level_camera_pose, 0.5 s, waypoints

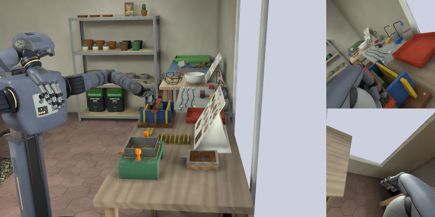R -413 310 1129, 0 100 0, 81 0 -58, 96, tips 15 -12 123, 21 106 124, 4 106 125, -13 107 122, -28 104 102. L -66 556 1913, 23 94 25, -42 33 -84, 0, tips 22 -44 80, 17 -51 125, 6 -43 75, -10 -41 66, -22 -39 59. Base. Camera 704, -1 29 96, 100 2 0
R397577532500600500581500442096t500500500i500500500m500500500r500500500l500500500 L483639728523594525458533416000t500500500i500500500m500500500r500500500l500500500 B500500500

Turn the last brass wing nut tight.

R396577532500600500581500442096 L480639736523594525458533415000i500503499r499500500
